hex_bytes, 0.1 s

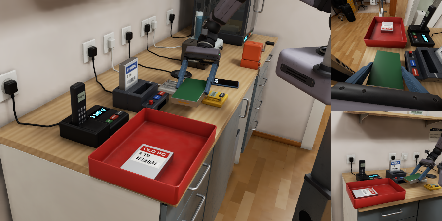R 131 501 1157, -25 71 -66, -90 9 43, 102. Camera 589, 3 46 89, 100 -6 0

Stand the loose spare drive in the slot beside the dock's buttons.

8347FD7D580C72D85450B
